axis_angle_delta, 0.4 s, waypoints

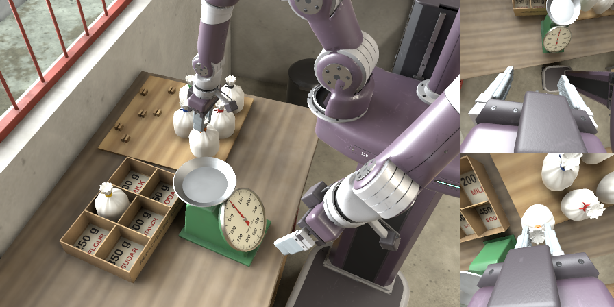R 48 -552 967, -1 -14 -99, -100 3 0, 30. L 390 -149 1197, -10 -46 -88, -98 21 0, 94. Base. Camera 819 -62 1862, -59 -31 -75, -46 89 -1

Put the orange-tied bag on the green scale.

right position: 1.3 0.8 9.9; rotation: -0.47 -0.16 0.87 0.2; gripper: 0.0
left position: 0.0 0.1 0.1; rotation: -0.75 0.26 0.60 0.3
base: 0.0 0.0 0.0
